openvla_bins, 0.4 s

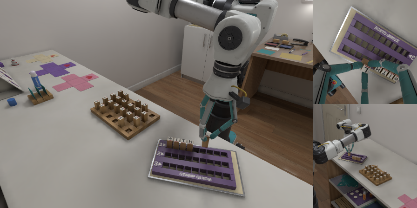R 155 94 542, -5 83 56, -97 -16 16, 16, tips 0 -12 199, 13 7 200, -13 7 200. Base. Camera 477, 0 -83 -56

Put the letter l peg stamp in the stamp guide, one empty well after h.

128 147 140 129 127 129 1 128 128 128 128 128 128 128 128 128 128 128 128
